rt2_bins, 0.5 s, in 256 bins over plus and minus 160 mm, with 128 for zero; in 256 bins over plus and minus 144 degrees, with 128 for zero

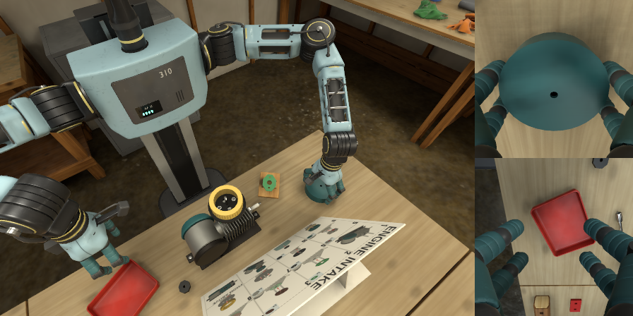R 411 -263 216, 0 0 -100, 100 0 0, 54, tips 18 -35 131, 19 35 131, -19 34 131, -19 -35 131. L 495 321 23, -1 0 -100, -100 0 1, 83, tips 19 50 131, 19 -50 131, -19 -50 131, -19 50 131. Base. Camera 706 -87 723, -54 28 -79, 54 84 -7

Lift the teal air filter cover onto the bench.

0 128 128 128 128 128 128 132 128 128 128 128 128 128 128 128 128 128 128 128 127 127 127 128 128 128 99 128 128 128 128 128 128 128 128 128 128 128 128 128 128 128
